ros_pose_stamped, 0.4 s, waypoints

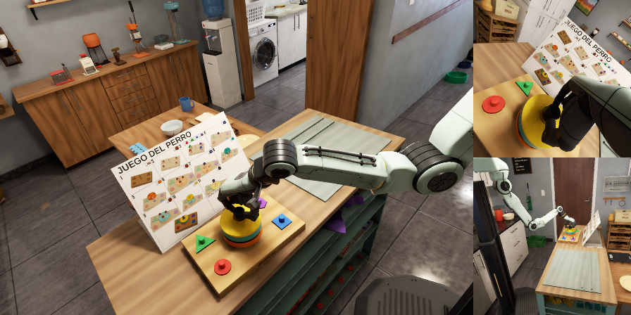R 667 238 1011, 0 1 -100, 98 -18 0, 15, tips 22 33 129, 23 78 130, 8 54 75, -14 52 67. Base. Camera 388 665 1590, 42 -69 -59, -89 -43 -13
pose: {position: {x: 0.6666, y: 0.2379, z: 1.0112}, orientation: {x: -0.768, y: -0.640, z: -0.004, w: 0.002}}
gripper: {position: 0.0146}
thumb: {thumb_x: 0.0216, thumb_y: 0.0327, thumb_z: 0.1287}
index: {index_x: 0.0232, index_y: 0.0784, index_z: 0.1303}
middle: {middle_x: 0.0082, middle_y: 0.0543, middle_z: 0.0754}
ring: {ring_x: -0.0142, ring_y: 0.0522, ring_z: 0.0674}
base: {forward: 0.0000, left: 0.0000, turn_left: 0.000}

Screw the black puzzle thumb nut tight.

pose: {position: {x: 0.6659, y: 0.2388, z: 1.0111}, orientation: {x: -0.925, y: -0.381, z: 0.000, w: 0.001}}
gripper: {position: 0.0000}
thumb: {thumb_x: 0.0230, thumb_y: 0.0391, thumb_z: 0.1265}
index: {index_x: 0.0242, index_y: 0.0717, index_z: 0.1277}
middle: {middle_x: 0.0082, middle_y: 0.0536, middle_z: 0.0757}
ring: {ring_x: -0.0137, ring_y: 0.0516, ring_z: 0.0672}
base: {forward: -0.0002, left: 0.0001, turn_left: 0.000}
